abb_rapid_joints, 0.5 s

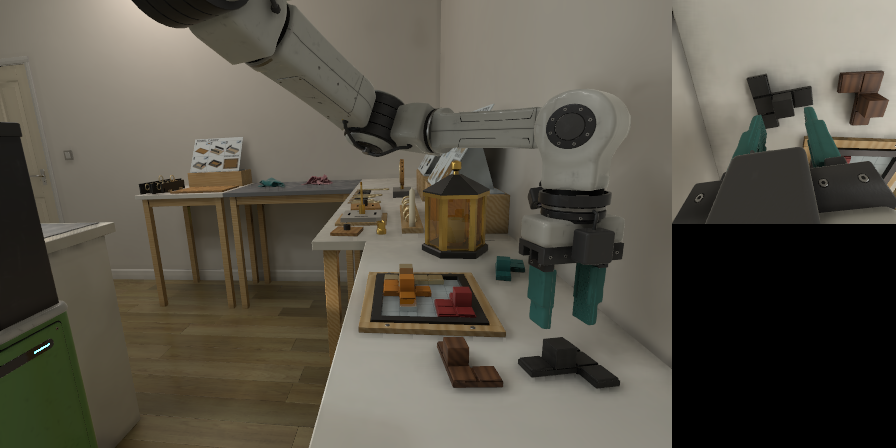R joints -66 65 98 102 -64 -88 37, 739 60 77, 0 0 -100, -97 -25 0, 47. Torso joints 570. Base. Camera 544 -391 296, -18 96 -22, 98 17 -5
MoveAbsJ [-65.7,64.8,97.7,101.8,-64.0,-88.1,37.3], vmax, fine, tool0;
g_MoveTo 46.8;
Set_torso [570.3];
Set_base [0.0,0.0,0.0];

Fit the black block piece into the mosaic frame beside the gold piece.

MoveAbsJ [-65.7,61.9,101.7,97.3,-60.6,-83.2,39.3], vmax, fine, tool0;
